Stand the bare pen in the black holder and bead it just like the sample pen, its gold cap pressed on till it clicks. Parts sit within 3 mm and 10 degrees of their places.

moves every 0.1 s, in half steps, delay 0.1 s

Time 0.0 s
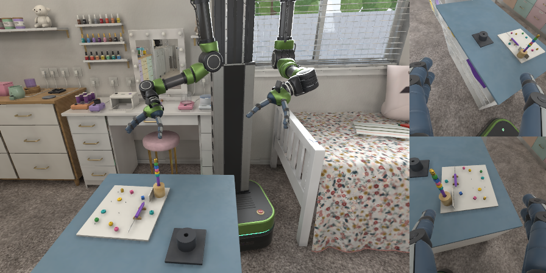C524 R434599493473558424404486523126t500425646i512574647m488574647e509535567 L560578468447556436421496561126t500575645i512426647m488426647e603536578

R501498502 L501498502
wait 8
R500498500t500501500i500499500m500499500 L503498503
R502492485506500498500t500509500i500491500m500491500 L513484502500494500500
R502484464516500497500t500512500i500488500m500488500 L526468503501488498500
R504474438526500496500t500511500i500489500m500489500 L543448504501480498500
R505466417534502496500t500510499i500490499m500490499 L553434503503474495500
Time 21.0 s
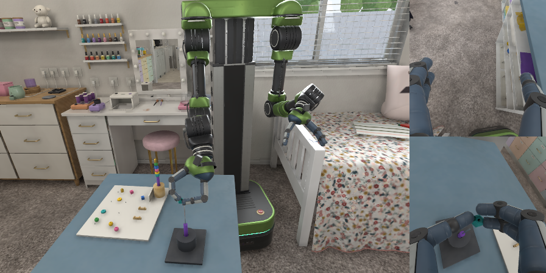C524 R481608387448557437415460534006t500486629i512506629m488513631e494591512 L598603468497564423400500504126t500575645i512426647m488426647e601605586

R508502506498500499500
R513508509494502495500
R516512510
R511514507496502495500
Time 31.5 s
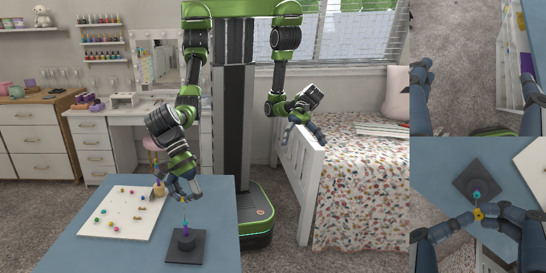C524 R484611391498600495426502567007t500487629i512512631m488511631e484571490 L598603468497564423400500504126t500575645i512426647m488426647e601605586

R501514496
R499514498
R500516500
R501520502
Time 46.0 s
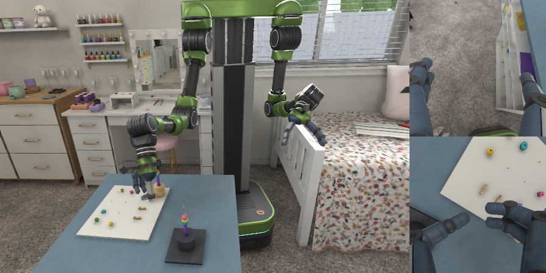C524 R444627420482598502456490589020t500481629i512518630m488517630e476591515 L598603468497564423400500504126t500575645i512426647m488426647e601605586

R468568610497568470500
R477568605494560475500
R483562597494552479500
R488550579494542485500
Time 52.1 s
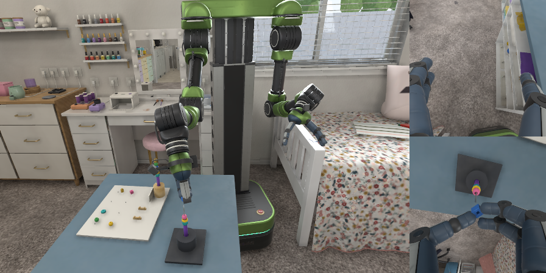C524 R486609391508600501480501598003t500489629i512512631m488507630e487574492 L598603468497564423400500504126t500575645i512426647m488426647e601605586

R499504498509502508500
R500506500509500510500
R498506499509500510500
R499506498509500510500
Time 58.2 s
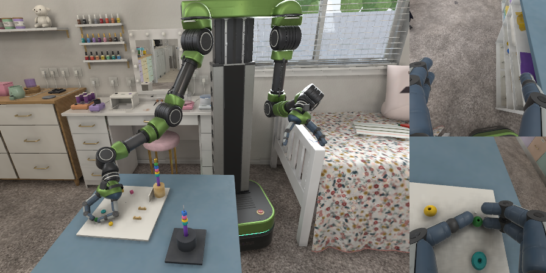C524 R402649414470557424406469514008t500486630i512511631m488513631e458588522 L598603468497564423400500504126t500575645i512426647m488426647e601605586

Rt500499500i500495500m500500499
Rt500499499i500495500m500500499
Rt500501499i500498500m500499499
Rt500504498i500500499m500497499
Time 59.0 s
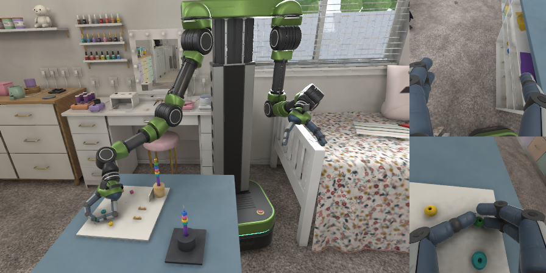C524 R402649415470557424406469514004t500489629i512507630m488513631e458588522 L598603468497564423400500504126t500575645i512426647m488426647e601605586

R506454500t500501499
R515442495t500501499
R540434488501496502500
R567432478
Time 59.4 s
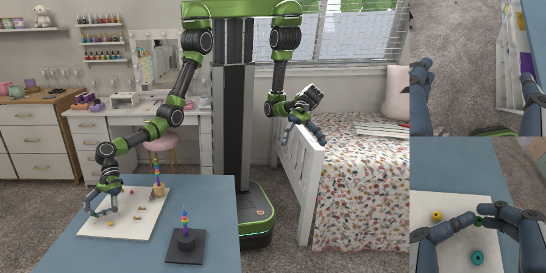C524 R404641414470557424406468513004t500489629i512507630m488513631e460590523 L598603468497564423400500504126t500575645i512426647m488426647e601605586

R593430470501494504500
R607428466501494504500
R614426464501492504500
R616424463501492504500
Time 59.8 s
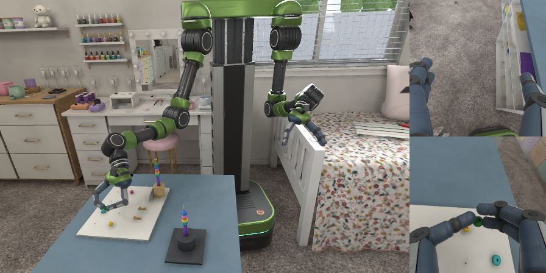C524 R420630408471558423406466510004t500489629i512507630m488513631e468593524 L598603468497564423400500504126t500575645i512426647m488426647e601605586

R618426463501492504500
R618426461499492504500
R620428460499492504500
R622432461499492504500
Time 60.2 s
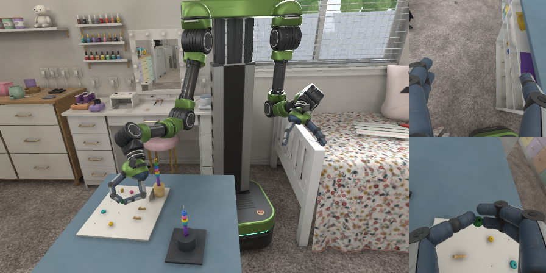C524 R438618402473557423407464506004t500489629i512507630m488513631e474594522 L598603468497564423400500504126t500575645i512426647m488426647e601605586

R624438461501492504500
R626442460501492502500
R629452457501492502500
R629466457501492504500
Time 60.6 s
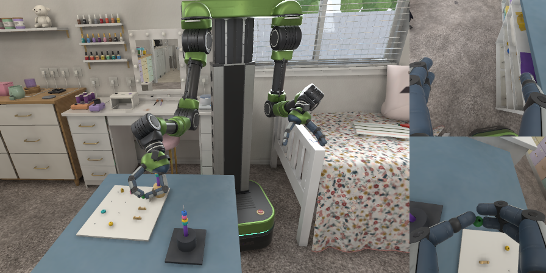C524 R459609395476557422407462501004t500489629i512507630m488513631e480593518 L598603468497564423400500504126t500575645i512426647m488426647e601605586

R626482460499492504500
R616496463499492504500
R593502470499492502500
R571504479
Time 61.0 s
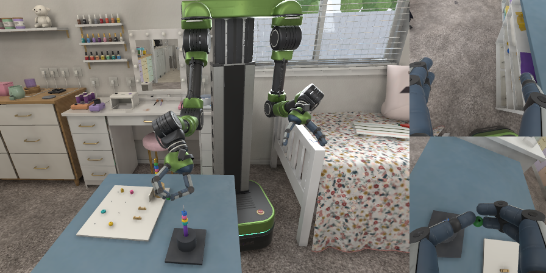C524 R477607388477557421408460498004t500489629i512507630m488513631e486592514 L598603468497564423400500504126t500575645i512426647m488426647e601605586

R543504489
R522500496500498500500
hold
hold
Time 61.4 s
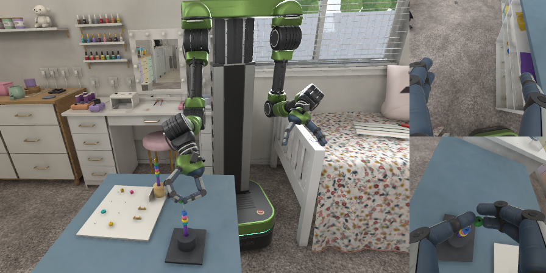C524 R483608386478557421408460496004t500489629i512507630m488513631e488591513 L598603468497564423400500504126t500575645i512426647m488426647e601605586

hold
R504504505501500502500
R509510508499500504500
R509514510
R506514507
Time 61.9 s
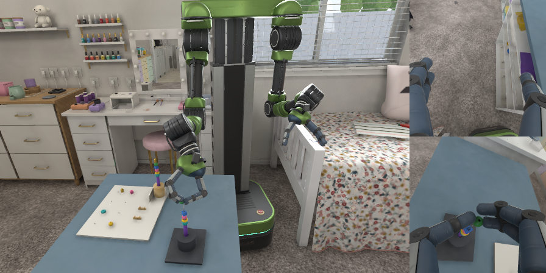C524 R484609387478557421409459496004t500489629i512507630m488513631e489592514 L598603468497564423400500504126t500575645i512426647m488426647e601605586

R504514505
R501516504
R501520504
R501524502500502500500
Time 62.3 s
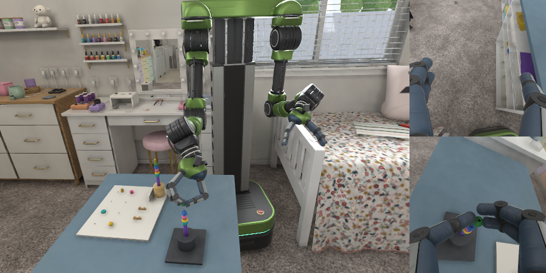C524 R484612387477556421409458496004t500489629i512507630m488513631e489592515 L598603468497564423400500504126t500575645i512426647m488426647e601605586

R501526502
R501522502t500501500m500497498
R501516502t500501500m500499499
Rt500499500i500501500m500501500
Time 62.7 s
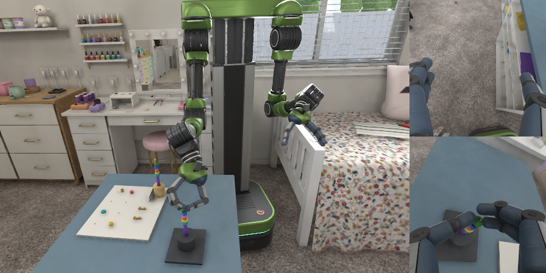C524 R484616387477557421409458497004t500488629i512507630m488513631e489593515 L598603468497564423400500504126t500575645i512426647m488426647e601605586

Rt500498500i500503500m500502500
Rt500496500i500504500m500503500
Rt500495500i500505500m500505500
Rt500493500i500510501m500507500
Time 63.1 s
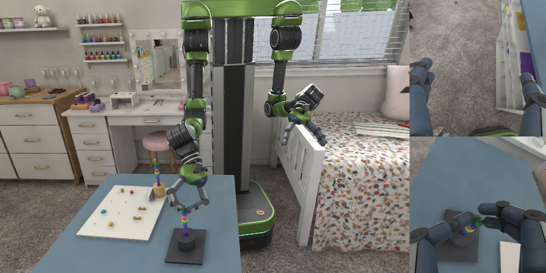C524 R484617387477557421409458497011t500485630i512511630m488516631e489593515 L598603468497564423400500504126t500575645i512426647m488426647e601605586

Rt500494500m500504500
Ri500507501
Rm500500499
hold
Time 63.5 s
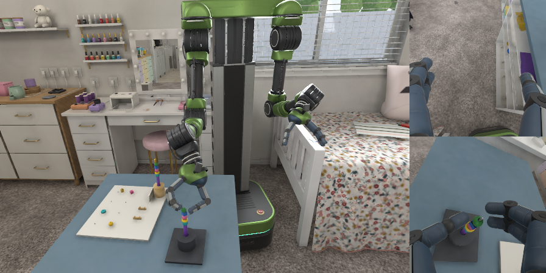C524 R484617387477557421409458497023t500479630i512519631m488520631e489593515 L598603468497564423400500504126t500575645i512426647m488426647e601605586

hold
R498492521
R494486542
R482482560502504499500t500503499i500498499m500498500
R469476565502510499500t500502500i500498500
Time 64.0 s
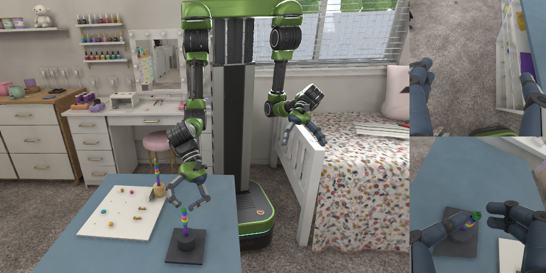C524 R483615392477557421409458497023t500479630i512519631m488519630e489595519 L598603468497564423400500504126t500575645i512426647m488426647e601605586

R445474567503520497500t500502499i500498499m500499500
R424472567503530497500t500500501i500500501
R405470566503536497500i500499500m500499500
R395470569505542494500
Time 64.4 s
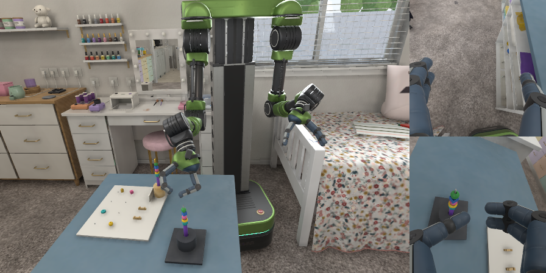C524 R472611403467559426409460509020t500481630i512518631m488518630e488598527 L598603468497564423400500504126t500575645i512426647m488426647e601605586

R390468571505544494500t500501500
R388468571504544493500
R388470571505546494500
R388474571504546493500
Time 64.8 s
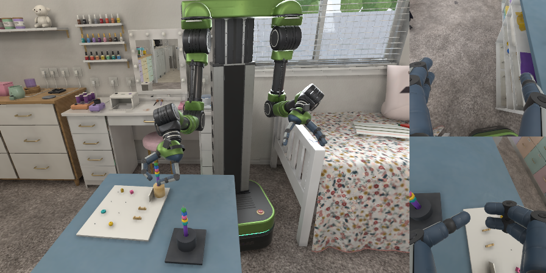C524 R454606414453562437412463529019t500481630i512517631m488517630e485600531 L598603468497564423400500504126t500575645i512426647m488426647e601605586

R389484575504546493500
R389492577502546493500
R392508580502546493500
R397522583502544493500
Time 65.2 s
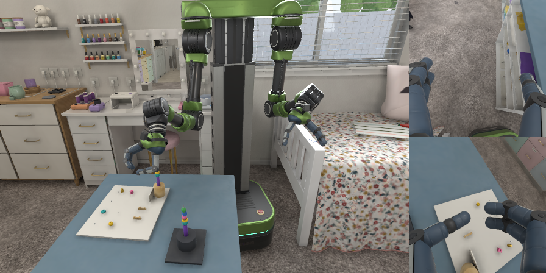C524 R436605426442565452421466550018t500482630i512517631m488517630e483601534 L598603468497564423400500504126t500575645i512426647m488426647e601605586

R406542584502542493500
R416558581500540494500
R430578579501536496500
R441592576501532496500
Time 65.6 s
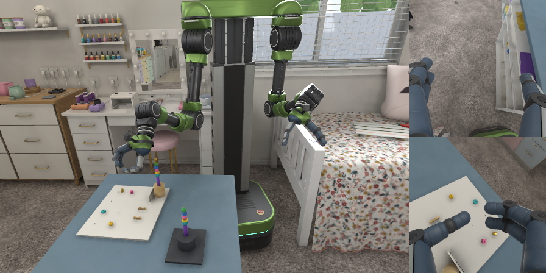C524 R421614440435568466432469567018t500482630i512517631m488517630e483602541 L598603468497564423400500504126t500575645i512426647m488426647e601605586

R451602573501528496500
R456606569501526496500
R461602566499524496500
R465592558499522498500
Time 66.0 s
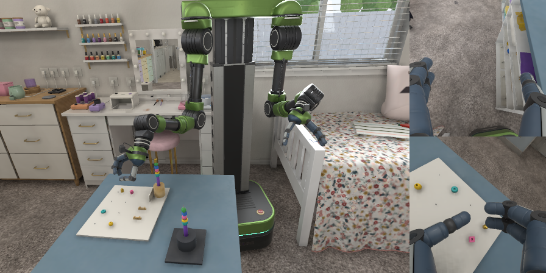C524 R413631451433570476442470576018t500482630i512517631m488517630e486604549 L598603468497564423400500504126t500575645i512426647m488426647e601605586

R474576547499516498500
R481554535499512498500
R490532524
R495516512500504500500
